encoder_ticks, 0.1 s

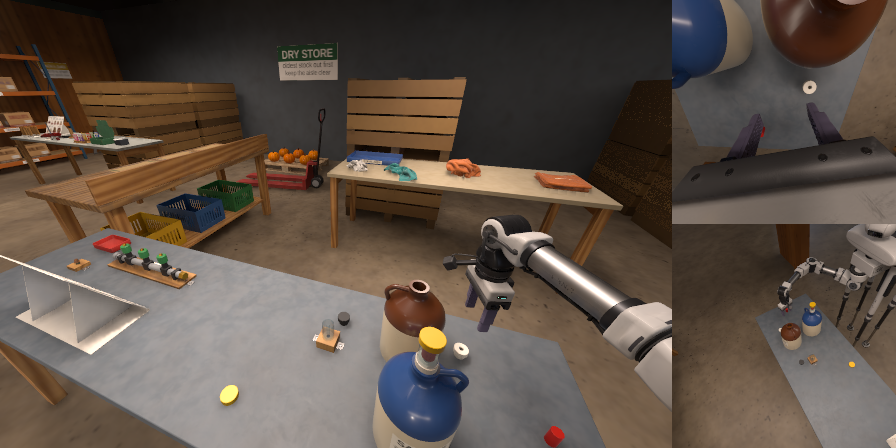R joints 59 100 -87 91 -80 93 -75, 776 -124 254, 0 -1 -100, 96 29 0, 62. Torso joints 648. Base. Camera 255 33 727, 82 32 -47, 36 -93 0
2717,3191,1055,3078,1138,3106,1198,62,648,0,0,2048

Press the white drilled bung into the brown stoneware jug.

2694,3174,1025,3045,1116,3083,1279,62,648,0,0,2048
